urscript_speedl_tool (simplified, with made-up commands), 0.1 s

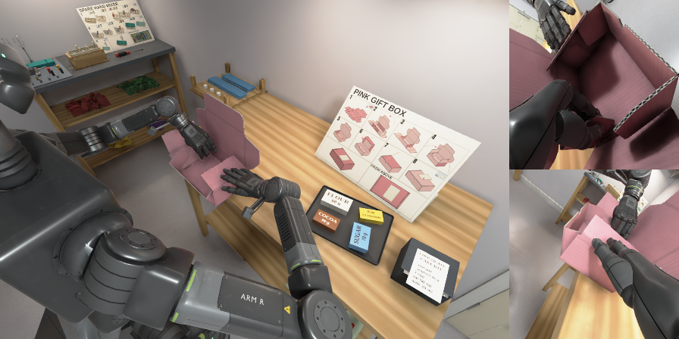R -41 666 507, -16 97 19, -66 -25 71, 36, tips 55 102 78, 27 146 93, 4 160 93, -18 147 94, -40 123 85. L -212 670 730, 16 97 17, -74 1 67, 0, tips 15 -37 124, 21 -50 126, 4 -48 123, -12 -44 120, -28 -88 110. Base. Camera 1530, 0 72 70, 100 0 0

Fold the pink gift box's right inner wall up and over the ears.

right: speedl(in_tool([0.038, 0.052, -0.063, -0.23, -0.04, 0.14]), a=5)
right: rq_move(178)
right: set_thumb([-0.004, -0.011, 0.018])
right: set_index([0.000, 0.000, 0.000])
right: set_middle([0.000, 0.000, 0.000])
right: set_ring([0.000, 0.000, 0.000])
right: set_little([0.000, 0.000, 0.000])
left: speedl(in_tool([0.000, 0.000, 0.000, 0.00, 0.00, 0.00]), a=5)
left: rq_move(254)
left: set_thumb([0.000, 0.000, 0.000])
left: set_index([0.000, 0.000, 0.000])
left: set_middle([0.000, 0.000, 0.000])
left: set_ring([0.000, 0.000, 0.000])
left: set_little([0.000, 0.000, 0.000])
set_base([0.000, 0.000, 0.00])
